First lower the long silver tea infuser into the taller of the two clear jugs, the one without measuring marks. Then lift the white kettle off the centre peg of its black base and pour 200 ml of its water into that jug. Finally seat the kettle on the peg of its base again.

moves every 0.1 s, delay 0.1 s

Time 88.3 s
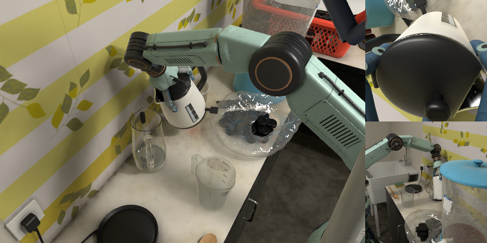C545 R491656447533583545417548473116t500440647i563537645m446538647e544585376

R500497499
hold
hold
hold
R499495498504500497500i451469492m545468489
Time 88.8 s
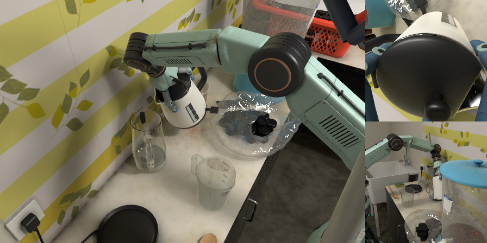C545 R491656447534583545417549473116t500440647i563537645m446538647e544585376

R498494497507500496500
R496493496509500495500
R495492495511500494500
R494491494513500492500
R495490494515501491500
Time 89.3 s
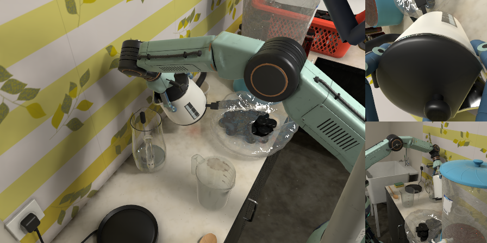C545 R489654446539574555421557479116t500440647i563537645m446538647e540588373

R494489493516501490500
R493489493516500489500
R493490492516500489500
R493490492516500490500
R493490492517501490500
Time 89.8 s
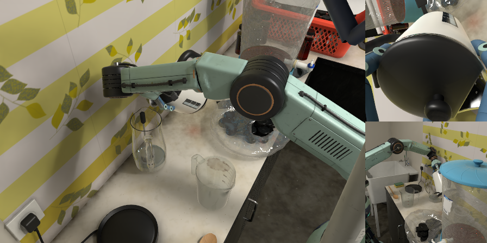C545 R486649443550550571432573496116t500441647i564538644m447539647e533596367

R493490491517501490500
R494492490517500489500t499533495i449469493m544465489
R495491491517500489500
R495491491517500490500
R496492491516500490500
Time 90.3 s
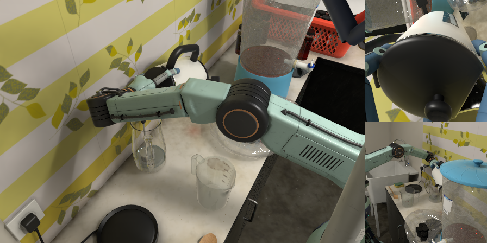C545 R482645439556522580444581517117t500441648i564538644m447539647e527607363

R497493492514500491500
R498494494512500493500
R499495496510500494500
R500496497507500495500
R500497499505500497500m543464489
